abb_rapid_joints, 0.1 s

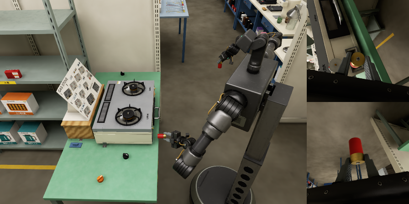R joints 83 97 -96 114 -51 -26 127, 421 -635 1080, 51 -24 -83, 46 89 3, 32. L joints 20 41 -98 109 74 -32 -85, 448 235 907, 93 -10 -34, -27 42 -86, 32. Torso joints 887. Base. Camera -102 1110 2120, 45 -61 -65, -82 -57 -4
T_ROB_R: MoveAbsJ [83.5,96.5,-95.9,113.6,-50.8,-25.7,127.3], vmax, fine, tool0;
T_ROB_R: g_MoveTo 31.9;
T_ROB_L: MoveAbsJ [20.4,41.1,-98.0,109.3,74.1,-31.7,-84.8], vmax, fine, tool0;
T_ROB_L: g_MoveTo 32.1;
Set_torso [887.2];
Set_base [0.0,0.0,0.0];

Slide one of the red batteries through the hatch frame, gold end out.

T_ROB_R: MoveAbsJ [83.6,96.5,-95.7,113.9,-51.1,-25.8,127.5], vmax, fine, tool0;
T_ROB_R: g_MoveTo 0.4;
T_ROB_L: MoveAbsJ [20.7,42.8,-97.9,106.7,70.6,-27.3,-82.2], vmax, fine, tool0;
T_ROB_L: g_MoveTo 27.1;
Set_base [-0.1,0.0,0.0];
